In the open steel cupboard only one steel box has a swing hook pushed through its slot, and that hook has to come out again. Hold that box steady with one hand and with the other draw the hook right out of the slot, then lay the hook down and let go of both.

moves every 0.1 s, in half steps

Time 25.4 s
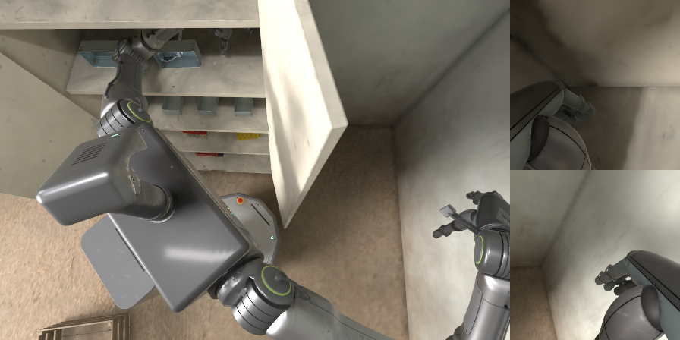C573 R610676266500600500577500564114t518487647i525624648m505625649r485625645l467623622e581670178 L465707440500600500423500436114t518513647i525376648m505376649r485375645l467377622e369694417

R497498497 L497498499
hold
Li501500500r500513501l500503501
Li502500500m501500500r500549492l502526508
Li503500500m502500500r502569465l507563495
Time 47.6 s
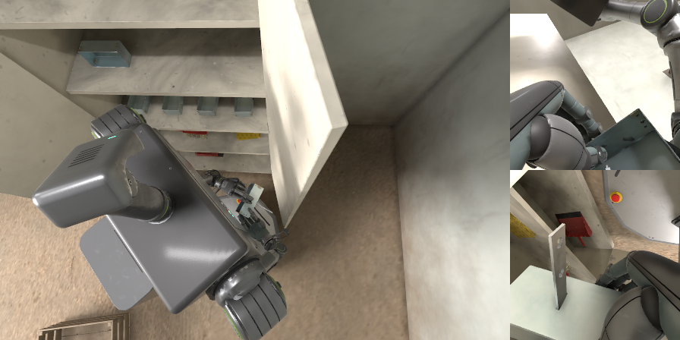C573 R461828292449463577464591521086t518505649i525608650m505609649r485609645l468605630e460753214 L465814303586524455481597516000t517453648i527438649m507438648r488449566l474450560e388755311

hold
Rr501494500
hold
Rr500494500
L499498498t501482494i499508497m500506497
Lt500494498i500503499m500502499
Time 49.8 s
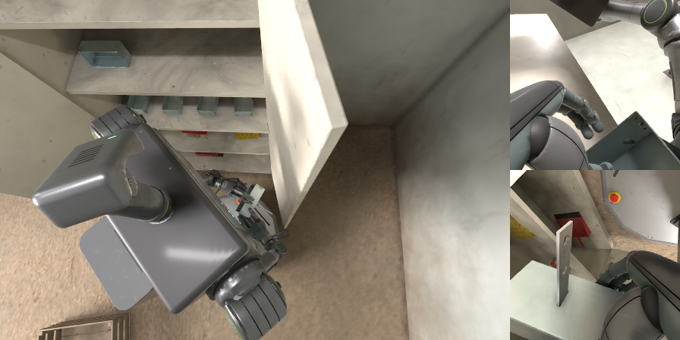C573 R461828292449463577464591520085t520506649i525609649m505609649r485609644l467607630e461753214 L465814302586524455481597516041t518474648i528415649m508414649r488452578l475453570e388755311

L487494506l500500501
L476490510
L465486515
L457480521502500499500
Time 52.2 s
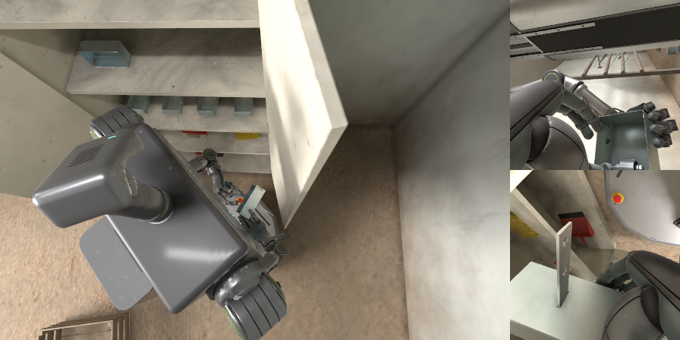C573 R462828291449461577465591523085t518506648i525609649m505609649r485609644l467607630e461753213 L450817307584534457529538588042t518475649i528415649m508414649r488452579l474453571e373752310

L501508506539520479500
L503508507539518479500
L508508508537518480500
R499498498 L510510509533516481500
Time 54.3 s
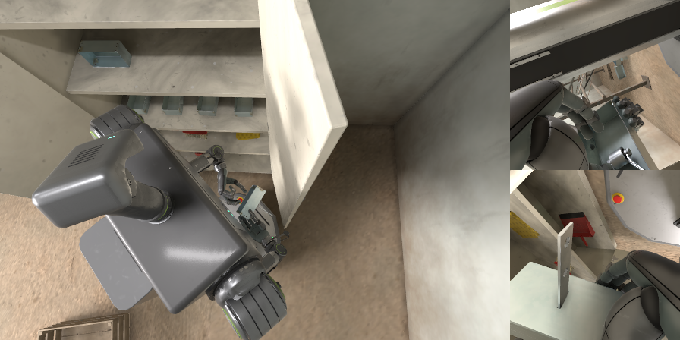C573 R462828291450461577465591523085t517506648i525608649m505609649r485610645l467607630e461753212 L454821309582532452551497586042t518475649i528415649m508414649r488452579l474453571e378753309

Rt499533497 L534512488501506502500
L533514486501506502500
L534516483
L534516483
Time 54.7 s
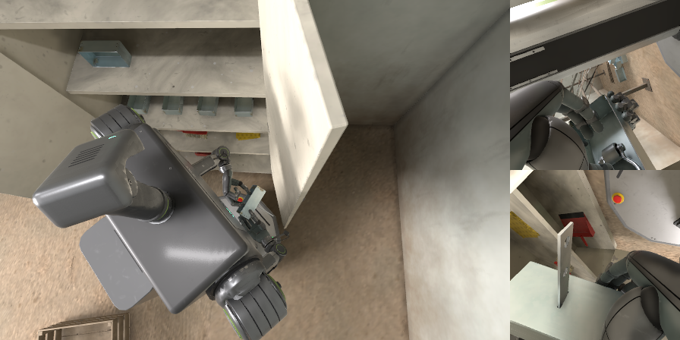C573 R462828291450461577465591523085t518506648i525609649m505609649r485610645l467607630e461753212 L458823307580533450554497584042t518475649i528415649m508414649r488452579l474453571e384754309

L531516480
L529514481
L527512482
L523512483
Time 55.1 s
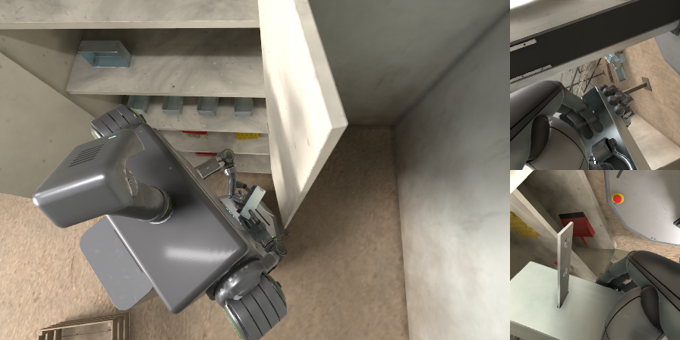C573 R462828291450461577465591523085t518506648i525609649m505609649r485610645l467607630e461753212 L464826304580533450554497584042t518475649i528415649m508414649r488452579l474453571e389754309

L516510487
L509506492
hold
hold
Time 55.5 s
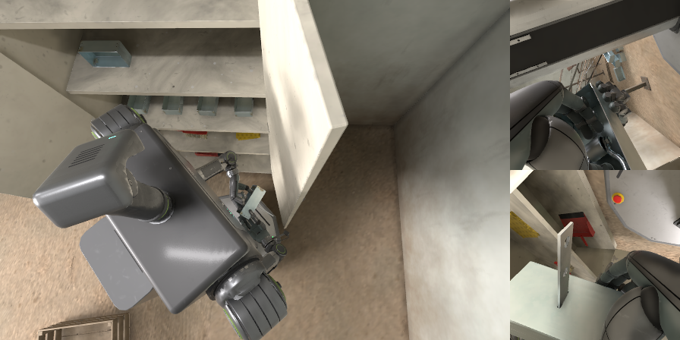C573 R462828291450461577465591523085t518506648i525609649m505609649r485610645l467607630e461753212 L466827302580533450554497584042t518475649i528415649m508414649r488452579l474453571e391755309

L501498497
hold
hold
Rt500533497r500494500
Lt500495500i500504500m500503500
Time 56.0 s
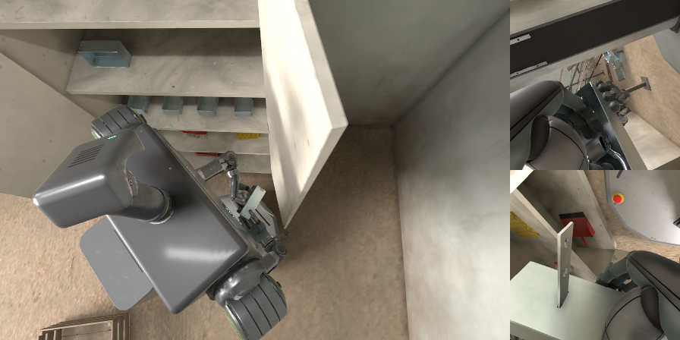C573 R462828291450461577465591523085t518506648i525609649m505609649r485610645l467607630e461753212 L467827302580533450554497584042t518475649i528415649m508414649r488452579l474453571e391755308

Lt500491500i500508500m500507500
Lt500489500i500510500m500510500
Lm500510500
Lt500495500i500506500m500505500
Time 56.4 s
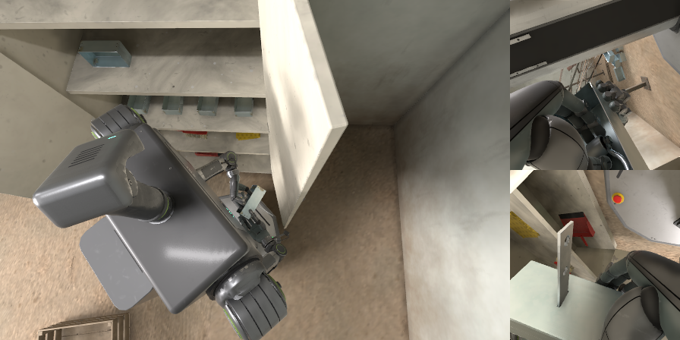C573 R462828291450461577465591523085t520506648i525609649m505609649r485609645l467607630e461753212 L467827302580533450554497584023t518465649i528424650m508424649r488452579l474453571e391754308

Lt500494498i500504499m500502499
Rt497533497r501494500 Lt501480493i499509496m499507496r500500497l500500497
Lt503469488i498515495m499513494r500500496l501500497
Lt504466486i497517494m499515493l501499497
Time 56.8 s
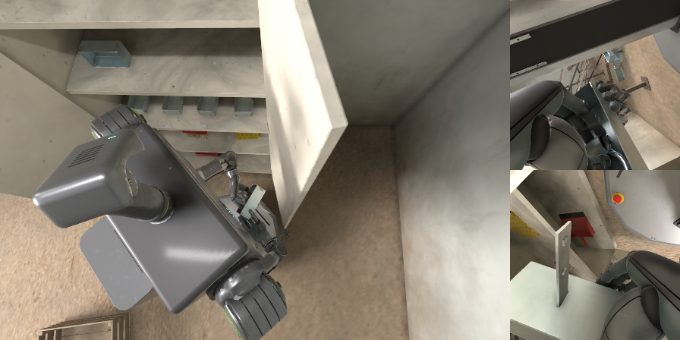C573 R462828291450461577465591523085t519506648i525609649m505609649r485609645l467607630e461753212 L467827302580533450554497584020t518462648i529425649m507425649r488452576l475453569e391755308

Lm499516493r500500497l501499497
Li497517494r500500497l501499497
Lr500500497l500499497
Rt496533497 Lr500499497l500500497
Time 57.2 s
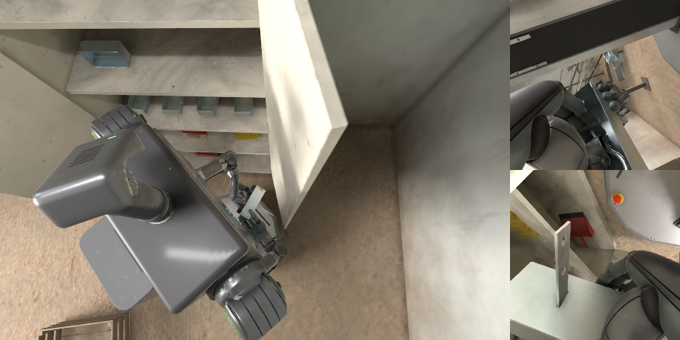C573 R462828291449461577465591523085t519506648i525609649m505609649r485609645l467607630e461753212 L467827302580533450554497584019t518462648i528425649m507425649r488452572l475452565e391755308

Lr500499497l500500497
hold
L496498502i498518494r500499497l500499498
L493496503
